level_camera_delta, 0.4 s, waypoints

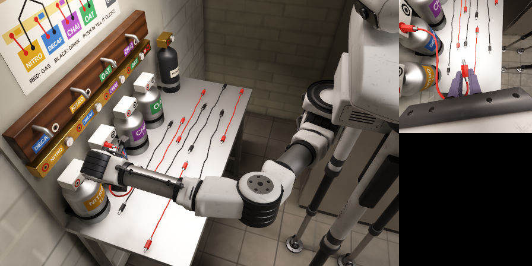R -227 738 514, 11 89 44, 99 -9 -6, 15. Base. Camera 987, -3 73 69, 100 4 0

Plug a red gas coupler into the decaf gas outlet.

R469466555508449506485 B500500500
